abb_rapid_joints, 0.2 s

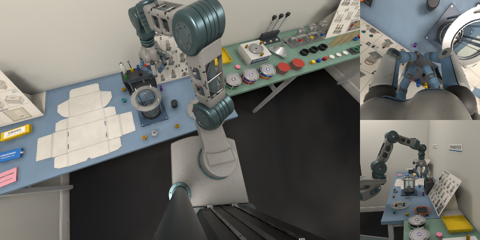R joints -8 -29 20 96 0 66 -61, 536 262 205, -1 -1 -100, -14 99 -1, 29, tips 0 -25 157, 25 0 156, 0 24 156, -25 0 156. Torso joints 588. Base. Camera -1 160 757, 40 -2 -92, -6 -100 0
MoveAbsJ [-8.0,-29.4,19.5,95.6,-0.2,65.6,-60.7], vmax, fine, tool0;
g_MoveTo 29.4;
Set_thumb [0.0,-24.5,156.7];
Set_index [25.1,0.0,156.2];
Set_middle [0.0,23.9,156.3];
Set_ring [-25.0,0.0,156.2];
Set_torso [588.4];
Set_base [0.0,0.0,0.0];

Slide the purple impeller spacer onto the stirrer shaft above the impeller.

MoveAbsJ [-5.1,-30.6,26.6,96.2,-0.1,57.2,-74.5], vmax, fine, tool0;
g_MoveTo 25.0;
Set_thumb [0.0,-23.1,156.2];
Set_index [21.8,0.0,155.9];
Set_middle [0.0,20.8,155.8];
Set_ring [-21.7,0.0,155.9];
